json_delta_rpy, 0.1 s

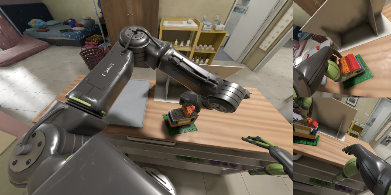R 392 -242 71, 15 39 -91, 91 31 28, 96, tips 15 -12 123, 21 106 124, 4 106 125, -13 107 122, -28 104 102. L 434 29 126, 0 0 -100, -71 -70 0, 38, tips 15 -11 124, 15 -83 125, 6 -45 63, -10 -43 56, -22 -42 51. Base. Head 33 47. Camera 88 42 510, 57 38 -73, 55 -84 0

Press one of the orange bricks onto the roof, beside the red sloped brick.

{"left": {"position": {"x": 0.5, "y": 0.4, "z": -2.3}, "grip": 0.24}}
